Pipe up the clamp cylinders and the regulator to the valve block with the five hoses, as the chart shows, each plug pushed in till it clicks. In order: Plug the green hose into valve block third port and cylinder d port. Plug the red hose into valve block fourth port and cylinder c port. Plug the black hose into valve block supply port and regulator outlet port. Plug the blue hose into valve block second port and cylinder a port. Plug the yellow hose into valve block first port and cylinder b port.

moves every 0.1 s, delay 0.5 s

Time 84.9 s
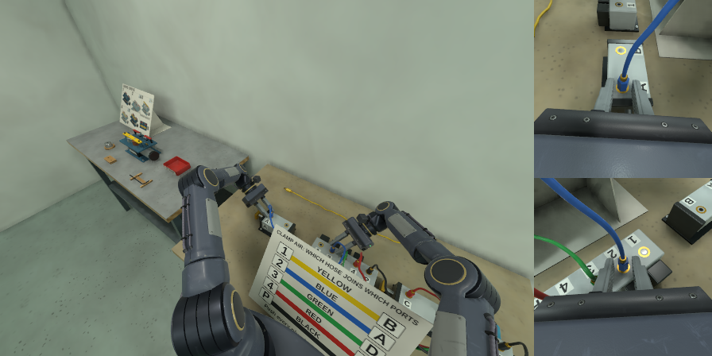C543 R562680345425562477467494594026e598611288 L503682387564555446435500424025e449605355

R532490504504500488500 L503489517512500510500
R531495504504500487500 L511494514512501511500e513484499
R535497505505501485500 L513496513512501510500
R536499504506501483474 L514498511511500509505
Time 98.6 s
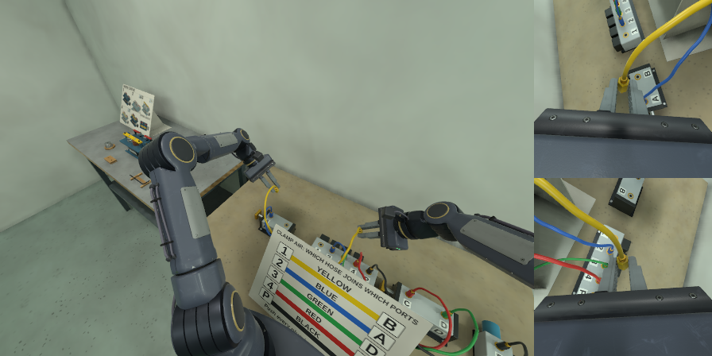C543 R568644341449579534513467594016e603559252 L509643382558572462423535447015e445569339

R486524513489487506500 L513522496491509507500
R488526512489488506500 L514527496490509508500
R492529509490491506500 L512531497490507508500
R495531506491494506500 L508532498491505507500
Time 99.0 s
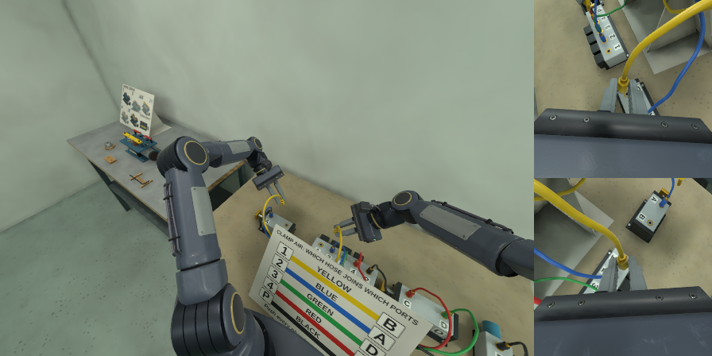C543 R555652346437576512493479597016e601573269 L515651375547568445414524456015e452577346

R498526502493498504500 L504527499493502505500
R500520500496500503500 L502520499495500503500
R501509499498500502500 L501509498
R500503498 L500502498500500501500
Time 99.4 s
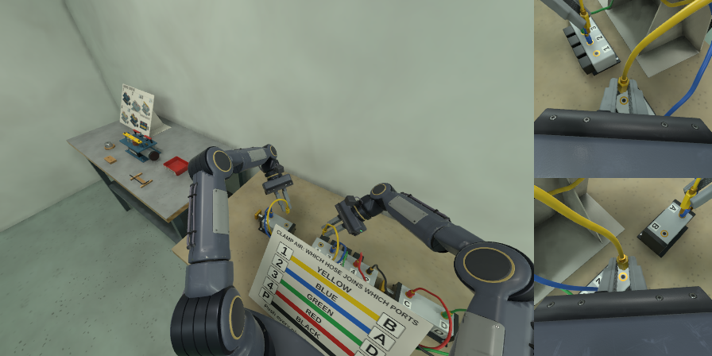C543 R550666352429569486476495597016e594594286 L521664374531562428406506465015e465591354

hold
L500499499
hold
hold
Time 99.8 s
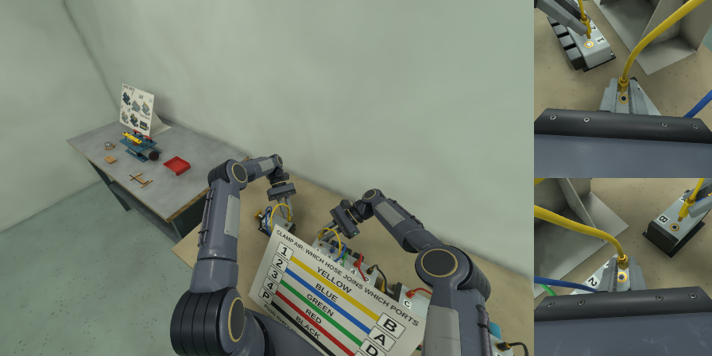C543 R550673353426565481475500597016e591607291 L521672374528559424406500466015e471602357

R500498499
hold
hold
hold
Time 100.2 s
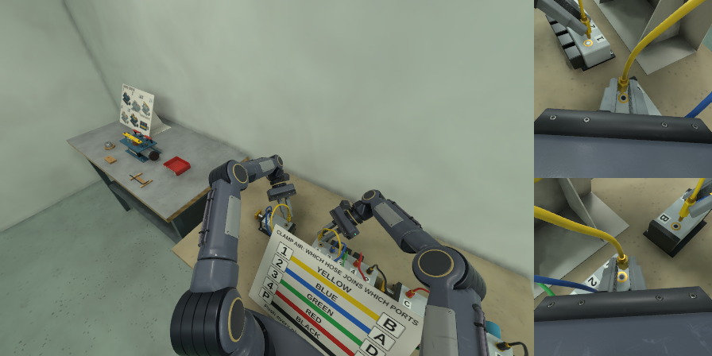C543 R550673353426565481475500597016e590607291 L521672375527559424406500466015e471602357

R503503497 L499503498
R506507495 L497508498
R506508495 L496509499
R505507496 L497508499
R503507497 L499507498500500500500
R501508498 L500508498
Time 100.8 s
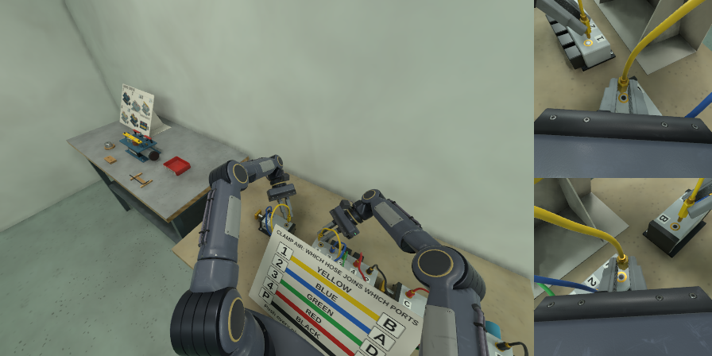C543 R550673353426565481475500597016e591607291 L521672375527559424406500466015e471602357

R500510498 L500510499
R500511498 L500510499
R500507498 L500507498500500500500
R500504498
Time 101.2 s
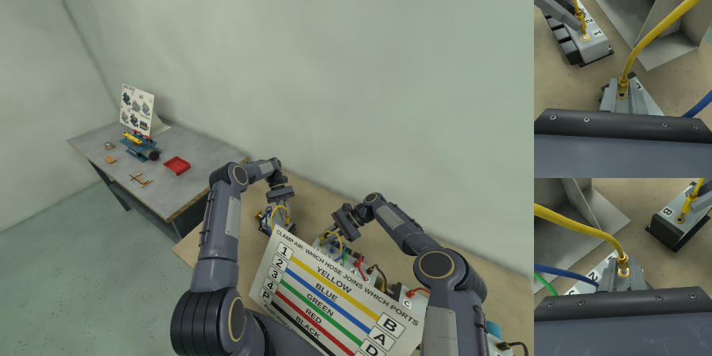C543 R552677352426565481475500597016e592609291 L520676375527559424406500466015e471605358

hold
hold
R500506498 L501506498
R500510498 L501510498
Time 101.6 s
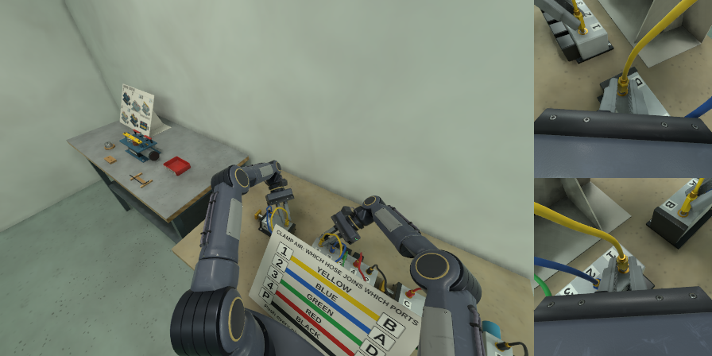C543 R552681352426565481475500597016e591612291 L520680375527559424406500466015e472608358

R500512498 L501513498
R500513498 L500513498
R500511498
hold
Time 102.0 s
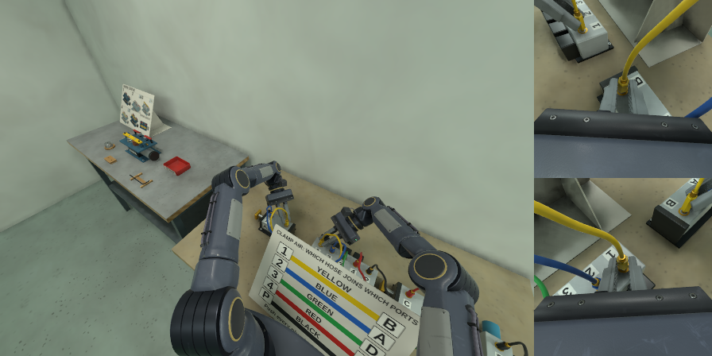C543 R552682353426564481475500597016e591613292 L520680375528558424406500466015e472609359

R500506498 L500506498
R500501498 L500501497
R500499498 L500500497
hold
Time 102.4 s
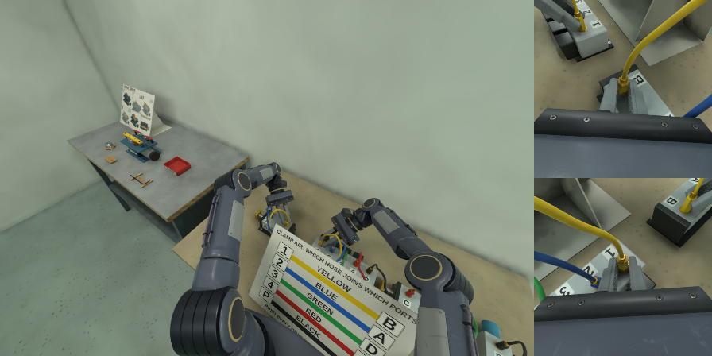C543 R553683353425563481475499597016e591615293 L520682376528557423406500466015e473611360

hold
R500499498500500499515 L500500498501500500514
R500499498500500500507 L500500498500500500507
hold
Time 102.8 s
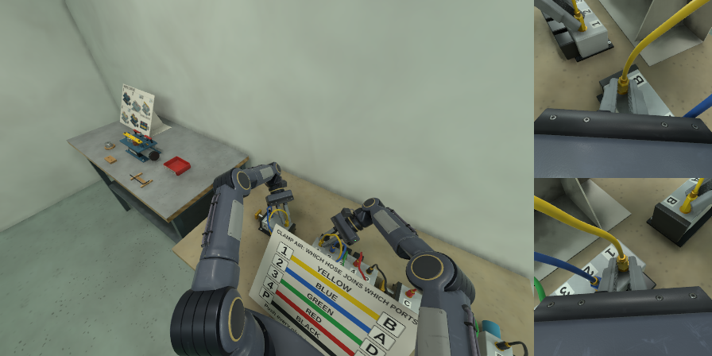C543 R552682352426564481475500597016e591613292 L520681375528558423406500466015e472609359

hold
hold
hold
R504496499501500499500 L499496502502500501500
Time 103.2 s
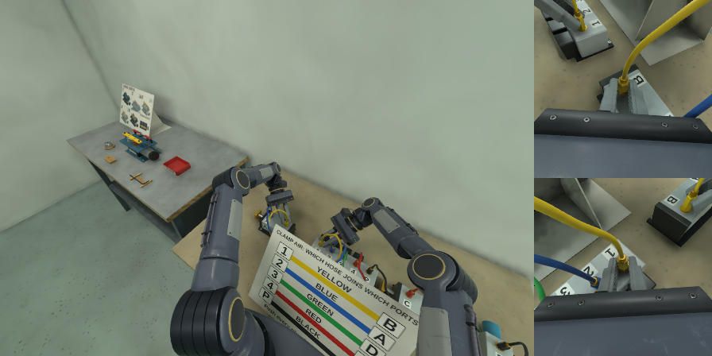C543 R552683352426565481475500597016e591613291 L520681375528558423406500466015e472609358

R509491501501500497500 L497492508503500501500
R516484502501500495500 L494485515505500502500
R522476503502501492500 L491478521507499503500
R525469501502504490500 L489470522510496504500
